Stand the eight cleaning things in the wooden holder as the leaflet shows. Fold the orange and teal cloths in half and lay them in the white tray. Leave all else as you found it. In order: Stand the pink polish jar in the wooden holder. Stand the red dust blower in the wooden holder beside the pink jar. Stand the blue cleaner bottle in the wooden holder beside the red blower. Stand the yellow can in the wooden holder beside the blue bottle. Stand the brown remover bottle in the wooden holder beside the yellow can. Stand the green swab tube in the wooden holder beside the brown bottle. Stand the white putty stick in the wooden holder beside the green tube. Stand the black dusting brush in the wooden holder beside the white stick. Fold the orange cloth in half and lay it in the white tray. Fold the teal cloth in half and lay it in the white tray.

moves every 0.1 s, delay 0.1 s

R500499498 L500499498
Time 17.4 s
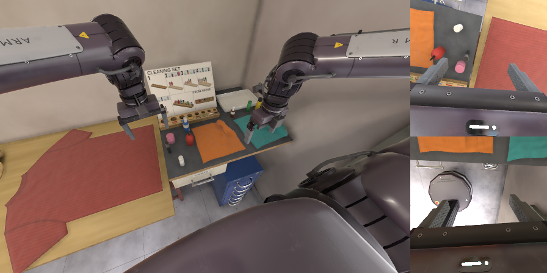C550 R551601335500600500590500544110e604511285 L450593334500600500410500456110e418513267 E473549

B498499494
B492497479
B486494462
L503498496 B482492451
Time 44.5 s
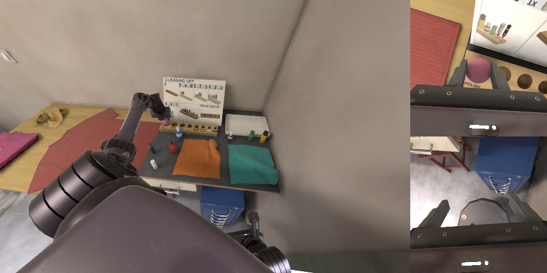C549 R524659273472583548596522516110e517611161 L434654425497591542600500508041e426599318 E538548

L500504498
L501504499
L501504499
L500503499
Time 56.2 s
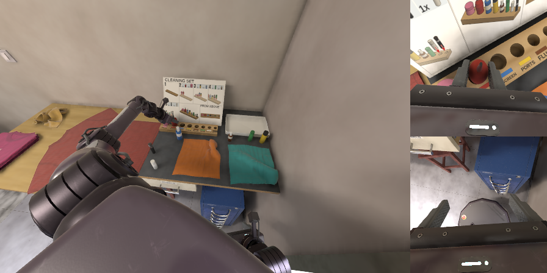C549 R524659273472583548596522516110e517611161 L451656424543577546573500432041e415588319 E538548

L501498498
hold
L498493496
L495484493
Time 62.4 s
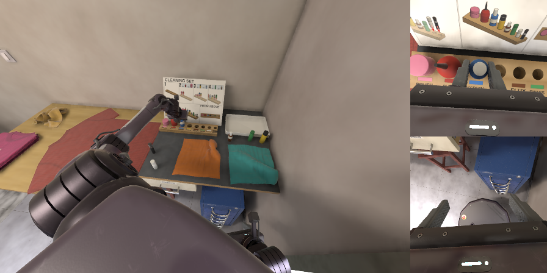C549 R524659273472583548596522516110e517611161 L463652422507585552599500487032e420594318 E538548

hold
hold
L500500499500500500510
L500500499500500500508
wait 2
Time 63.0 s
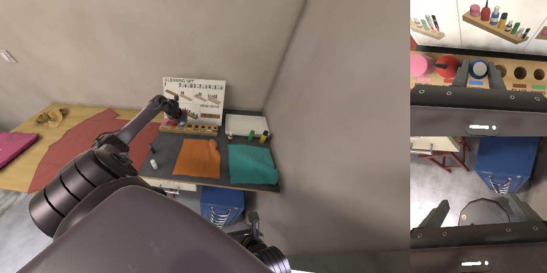C549 R524659273472583548596522516110e517611162 L462653422507585552599500487032e420594318 E538548

hold
hold
L500495497
L500485492
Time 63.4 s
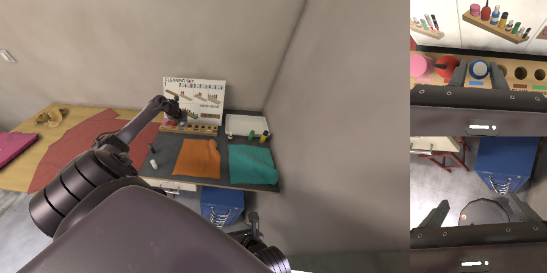C549 R524659273472583548596522516110e517611161 L462653422507585552599500487040e420594318 E538548

L500473489
L501462490500502500500e495493501
L508460491501504500512e499495503
L526470490501505500500e508500506
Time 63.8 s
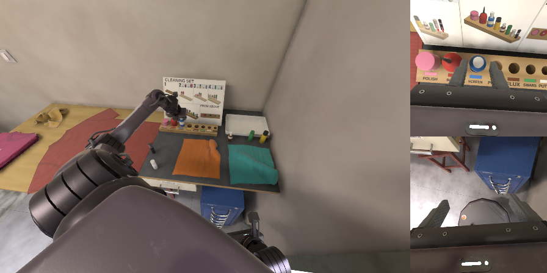C549 R524659273472583548596522516110e517611161 L463640418508585553599500485040e417592318 E538548

L543483488501506500500e516505509
L551493488501505500500e521510509
L552498487501504499500e524512507
L552498486501505499500e525511506
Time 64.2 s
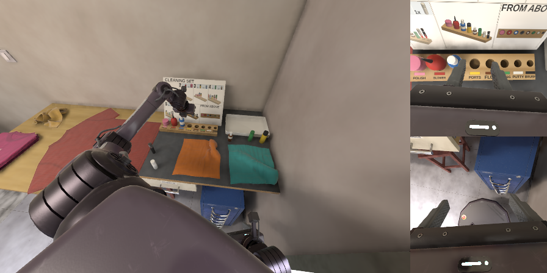C549 R524659273472583548596522516110e517611161 L482634413512584553597500477052e426595321 E538548

L551498486501505500500e526509507
L551499486501504500500e528509506
L551499486501504499500e528509505
L552499486501504499500e528507505
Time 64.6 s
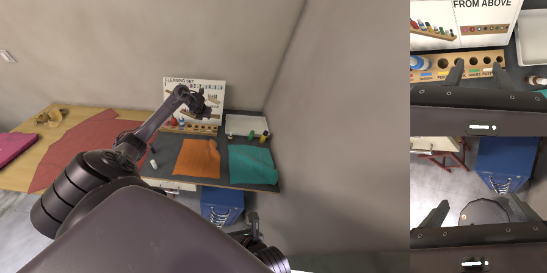C549 R523659273472583548596522516110e517611161 L504634408516583553596500471052e438600324 E538548

L552499487502505499500e529505505
L551499487502505499500
L551499486501504499500
L551498486501504500500
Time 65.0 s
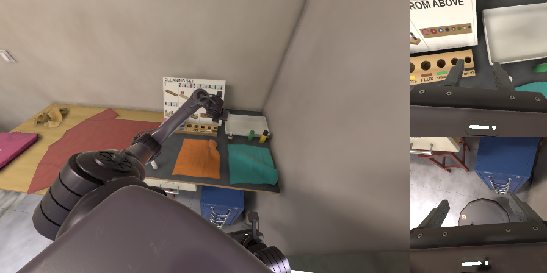C549 R523659273472583548596522516110e517611161 L524634403520582554594500465052e447601325 E538548

L551498486501504500500
L551499485501505499500
L551499486502505499500
L551499486502504499500
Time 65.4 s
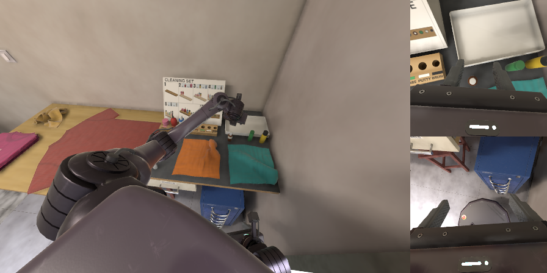C549 R523659273472583548596522516110e517611161 L550634396525581553591500458052e464599328 E538548

L551498486501504499500
L551498486501505499500
L551500486502505499500
L550503486502505499500e537488494
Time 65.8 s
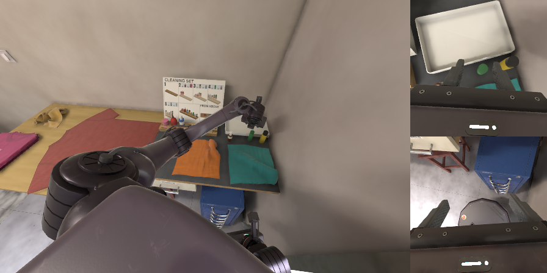C549 R523659273472583548596522516110e517611161 L570634391529580553588500453052e475595328 E538548

L544508487501505499500
L527516491501505499500
L511519496501504499500
L502511499501502499500
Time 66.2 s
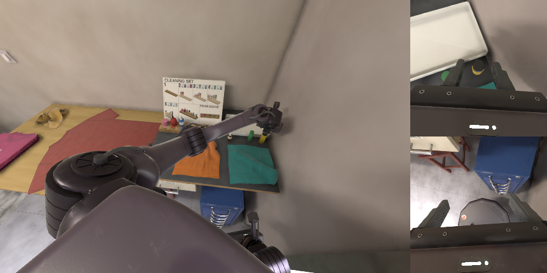C549 R523659273472583548596523516110e517611161 L589640387533579552584500446052e488592326 E538548

hold
hold
hold
hold
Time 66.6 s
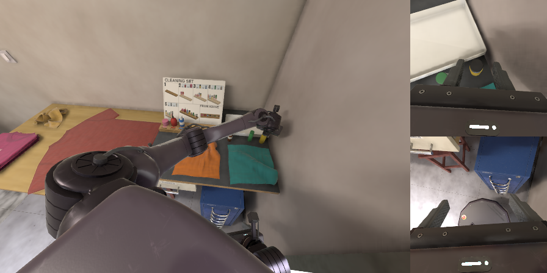C549 R523659273472583548596522516110e517611161 L589642387535578552583500445052e488592325 E538548

hold
L498500499
hold
hold
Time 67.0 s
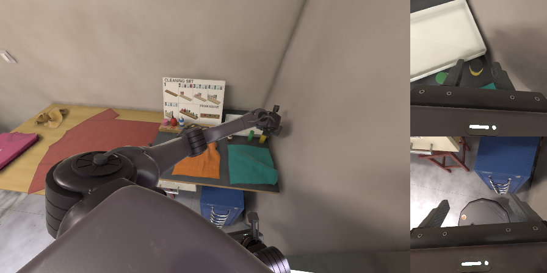C549 R523659273472583548596523516110e517611161 L589642387534578552583500445052e488592325 E538548

hold
L495495493500500500540
L491491486500500500540
L487487480500500500540
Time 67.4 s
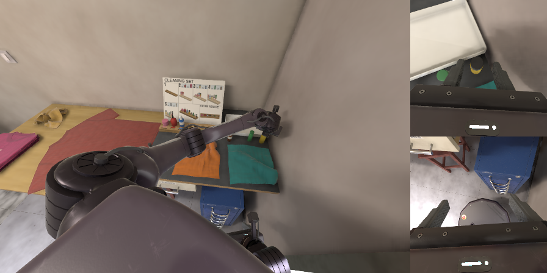C549 R523659273472583548596523516110e517611161 L587640384535578552583500445052e485594326 E538548

L485484477500500500540
L487486480500500500540
L490490485500500501527
L495495491
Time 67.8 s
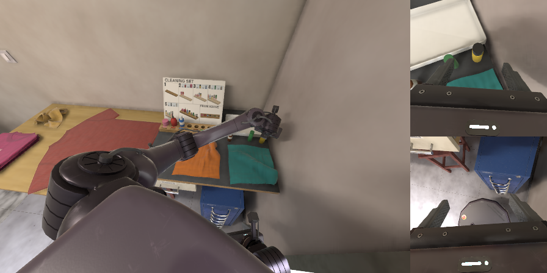C549 R523659273472583548596522516110e517611161 L582635376534578552583500445100e479598325 E538548

hold
hold
hold
L503502505500500500460
